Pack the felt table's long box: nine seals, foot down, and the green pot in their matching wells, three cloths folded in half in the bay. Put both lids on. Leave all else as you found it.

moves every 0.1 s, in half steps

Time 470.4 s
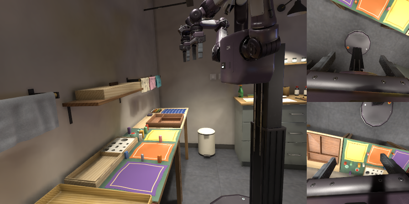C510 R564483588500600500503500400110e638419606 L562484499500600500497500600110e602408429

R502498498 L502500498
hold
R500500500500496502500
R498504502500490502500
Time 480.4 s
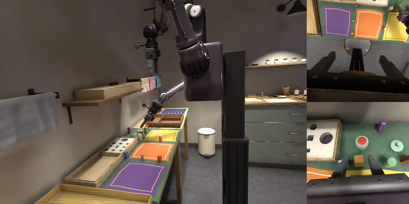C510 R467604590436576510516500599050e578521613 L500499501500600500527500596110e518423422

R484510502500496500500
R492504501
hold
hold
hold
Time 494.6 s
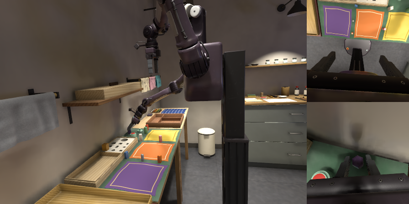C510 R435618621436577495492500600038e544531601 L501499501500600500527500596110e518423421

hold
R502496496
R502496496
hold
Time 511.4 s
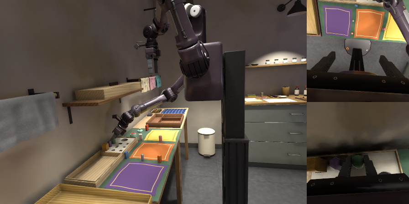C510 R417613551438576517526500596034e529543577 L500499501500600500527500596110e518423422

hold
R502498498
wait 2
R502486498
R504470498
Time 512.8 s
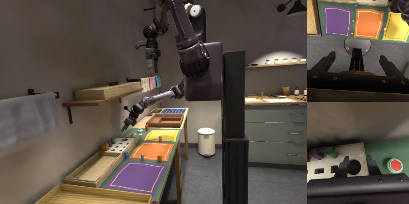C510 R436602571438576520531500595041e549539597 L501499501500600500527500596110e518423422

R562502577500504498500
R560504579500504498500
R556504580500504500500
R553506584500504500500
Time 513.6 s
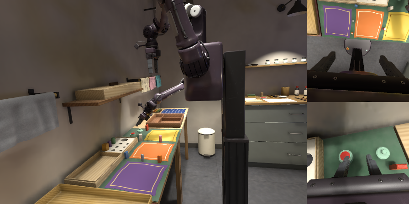C510 R460605608440576524538500593041e573525612 L501499501500600500527500596110e518423422

R549506586500504500500
R549506586500506500500
R548508579
R541512569500504500500
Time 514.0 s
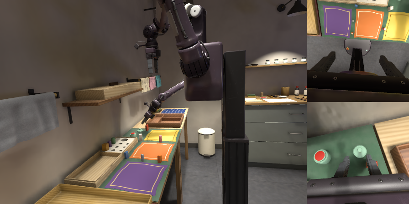C510 R471607627441577526541500591041e580517614 L501499501500600500527500596110e518423421

R528524543
R514534520
R506536505
R504528500
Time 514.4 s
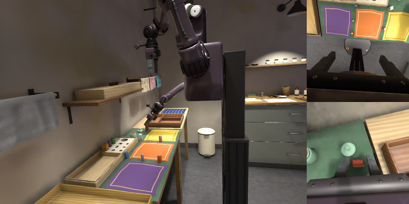C510 R474614634442577526542500591041e580519614 L501499501500600500527500596110e518423421

R502522496
R502518498
R500510498
R500502496
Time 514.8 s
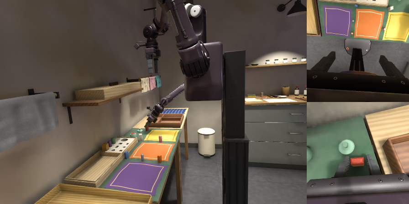C510 R475618634442577526542500591041e579522613 L501499501500600500527500596110e518423421

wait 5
R500496498
hold
hold
hold
R500498498500500500460
hold
hold
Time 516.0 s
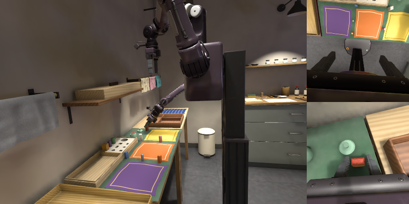C510 R474618634442577526542500591041e579522613 L501499501500600500527500596110e518423421

hold
hold
hold
hold
hold
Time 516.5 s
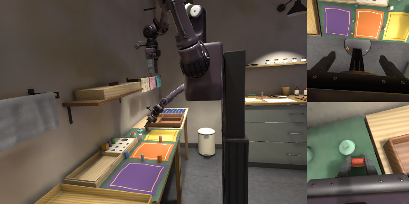C510 R474618634442577526542500591031e579522613 L501499501500600500527500596110e518423421

R502486498
R502472498
R498452496
R495438489
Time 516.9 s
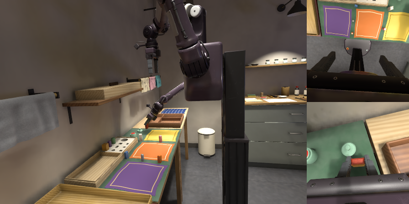C510 R474611633442577527542500591031e580519614 L501499501500600500527500596110e518423421

R483442470502498500500
R468456444500494500500
R458474425500494500500
R454490419500496500500
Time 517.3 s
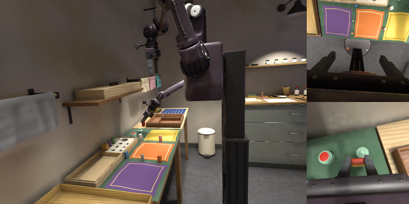C510 R467604621441577525538500592031e579518614 L501499501500600500527500596110e518423421

R455496415500494500500
R457498415500494500500
R455496415500494500500
R455496415500494500500
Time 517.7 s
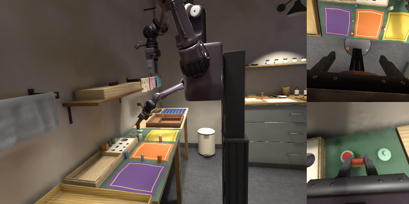C510 R456603603440577522534500594031e571526611 L501499501500600500527500596110e518423421

R455496417500494502500
R455498415500494502500
R455496417500494500500
R457496415500496500500
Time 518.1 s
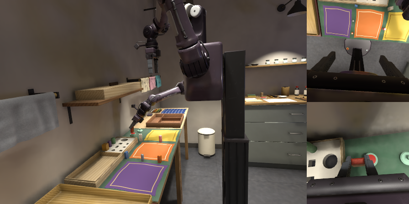C510 R446603585439577519530500595031e561534605 L501499501500600500527500596110e518423422

R457496415500494500500
R459498415500494500500
R461498413500496500500
R463498412
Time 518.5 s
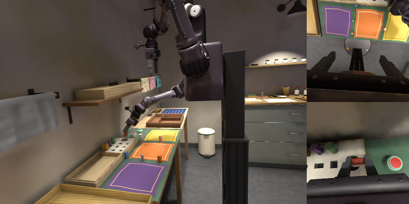C510 R437603566439577517527500596031e549540597 L500499501500600500527500596110e518423422

R467498410500498502500e451524451
R469500410e453522449
R473502411
R475500415
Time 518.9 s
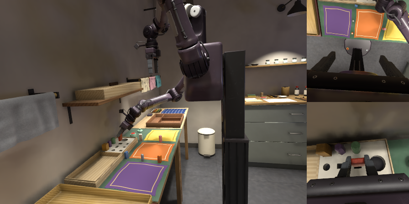C510 R430604547438577517526500596031e539544586 L500499501500600500527500596110e518423422

R480500425
R484502438
R490506459
R496514477
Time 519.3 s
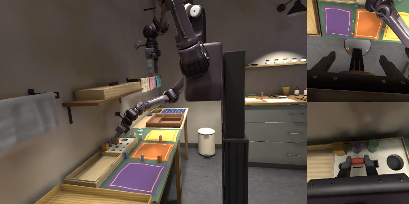C510 R426606535438577517527500596031e532545578 L500499501500600500527500596110e518423422

R501516492
R502514498
R502508500
hold
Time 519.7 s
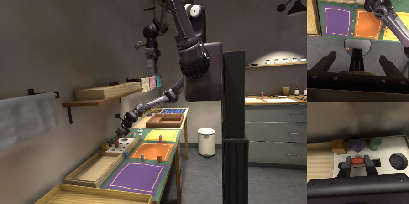C510 R426609535438577517526501596031e532545577 L500499501500600500527500596110e518423422

hold
R502498500502500500500
hold
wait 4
R502500500498500498500
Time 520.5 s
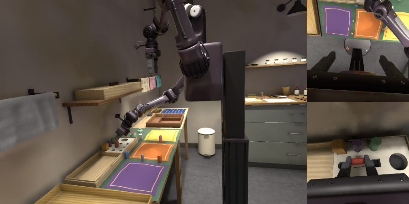C510 R426609535438576517526500596031e531545577 L500499501500600500527500596110e518423422

R502504500
R502506498500500500500
R502510498
R502512500
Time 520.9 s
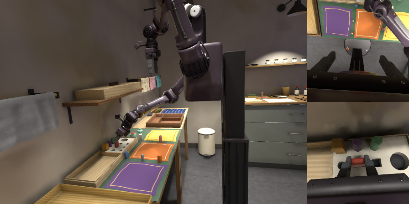C510 R426610535438577517526500596031e531545576 L500499501500600500527500596110e518423422

R502512500
R502510498
R502508498
R502506500
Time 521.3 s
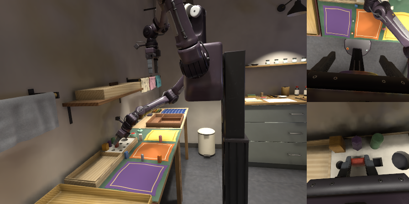C510 R426613535438577517526500596031e531545575 L500499501500600500527500596110e518423422

R502504500
R502500498
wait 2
R502498500500500500510
R502498500500500500507
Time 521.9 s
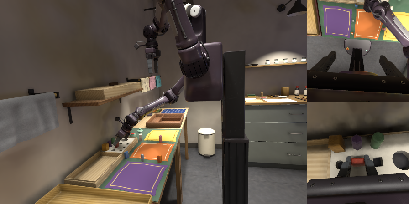C510 R426614535439577517526500596031e531546575 L500499501500600500527500596110e518423422

hold
hold
hold
hold
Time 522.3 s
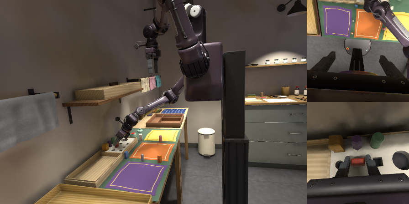C510 R426614535439577517526500596038e531546575 L500499501500600500527500596110e518423422

hold
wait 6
R504486500
R506470501
R510452505
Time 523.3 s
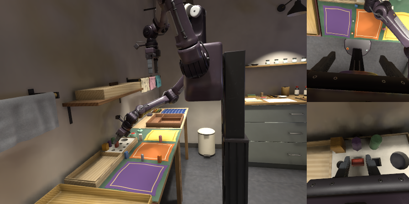C510 R427610535438577517526500596038e531545576 L500499501500600500527500596110e518423422

R519444512500498500500
R538462536500490500500
R558488562500484500500e563494565
R565502573500482500500
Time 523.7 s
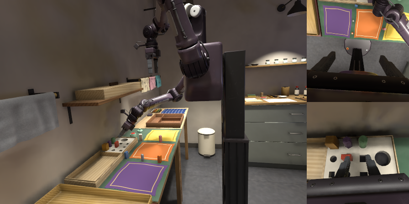C510 R436603545437577512518500598038e540544587 L500499501500600500527500596110e518423421

R567504573500482502500
R565506573500484502500
R565508571500486500500
R565510569502486498500
